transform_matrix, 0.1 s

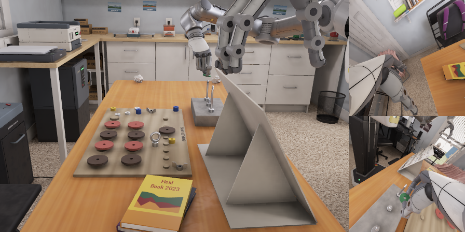R 385 -537 178, -13 1 -99, 13 99 0, 11, tips 17 32 123, 18 70 124, 7 48 70, -11 46 63. L 638 284 389, 0 0 -100, -100 0 0, 104, tips 9 10 133, 25 -112 135, 6 -113 135, -11 -113 131. Base. Camera 864 626 453, -27 -90 -34, -96 28 2
right matrix: -0.983 0.127 -0.130 0.385 0.126 0.992 0.013 -0.537 0.130 -0.003 -0.991 0.178; gripper: 0.011; thumb: 0.017 0.032 0.123; index: 0.018 0.070 0.124; middle: 0.007 0.048 0.070; ring: -0.011 0.046 0.063
left matrix: 0.000 -1.000 -0.002 0.638 -1.000 0.000 0.000 0.284 0.000 0.002 -1.000 0.389; gripper: 0.104; thumb: 0.009 0.010 0.133; index: 0.025 -0.112 0.135; middle: 0.006 -0.113 0.135; ring: -0.011 -0.113 0.131
base: 0.000 0.000 0.000

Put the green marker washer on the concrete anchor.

right matrix: -0.987 0.081 -0.142 0.375 0.080 0.997 0.010 -0.537 0.142 -0.002 -0.990 0.137; gripper: 0.000; thumb: 0.017 0.036 0.121; index: 0.018 0.065 0.122; ring: -0.011 0.046 0.062
left matrix: 0.000 -1.000 -0.002 0.638 -1.000 -0.001 0.001 0.283 -0.001 0.002 -1.000 0.389
